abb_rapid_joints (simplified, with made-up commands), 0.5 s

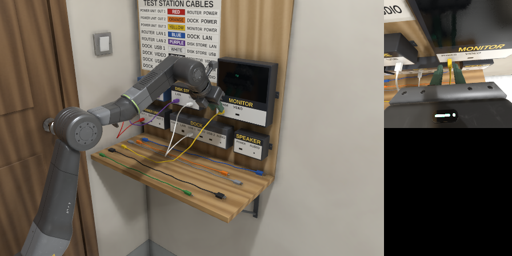R joints 8 32 31 7 73 -9, 735 -136 1051, 71 2 -71, 2 -100 0, 26. Torso joints 125. Base. Camera -201 -777 1426, 72 58 -37, 63 -78 0
MoveAbsJ [8.1,31.7,31.0,6.9,72.7,-8.9], v10, fine, tool0;
g_MoveTo 25.7;
Set_torso [124.6];
Set_base [0.0,0.0,0.0];

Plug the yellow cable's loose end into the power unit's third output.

MoveAbsJ [3.7,18.5,46.8,11.5,70.8,-15.0], v300, fine, tool0;
Set_base [-0.1,0.0,0.0];
